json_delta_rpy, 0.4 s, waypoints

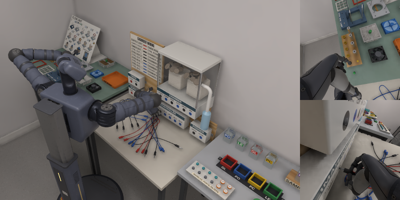R 592 -256 835, 36 -11 -93, -28 -96 0, 1, tips 18 35 105, 18 58 107, 6 45 62, -10 43 56, -22 42 51. L 413 340 1057, 17 -49 -85, 0 -87 50, 72, tips 15 12 123, 16 -106 124, 6 -44 74, -10 -40 66, -21 -39 60. Base. Camera -743 -964 2133, 69 40 -61, 51 -86 1

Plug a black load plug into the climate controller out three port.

{"right": {"position": {"x": 16.3, "y": -4.9, "z": -0.3}, "rotation": {"roll": 0.0, "pitch": 0.1, "yaw": 0.7}, "thumb": {"thumb_x": 3.6, "thumb_y": 22.2, "thumb_z": -14.1}, "index": {"index_x": 5.0, "index_y": -21.1, "index_z": -15.1}, "middle": {"middle_x": 0.0, "middle_y": -0.1, "middle_z": -0.6}, "ring": {"ring_x": -0.2, "ring_y": 0.1, "ring_z": -0.9}, "little": {"little_x": 0.4, "little_y": 0.0, "little_z": 0.1}}, "left": {"position": {"x": 0.8, "y": -0.2, "z": -0.3}, "thumb": {"thumb_x": -0.1, "thumb_y": -0.3, "thumb_z": 0.1}, "index": {"index_x": 0.2, "index_y": -0.1, "index_z": 0.4}, "middle": {"middle_x": 0.0, "middle_y": 0.0, "middle_z": -0.1}, "ring": {"ring_x": -0.1, "ring_y": -0.1, "ring_z": -0.6}, "little": {"little_x": -0.5, "little_y": 0.0, "little_z": 0.6}}, "base": {"forward": 0.1, "left": 0.0, "turn_left": 0.0}}
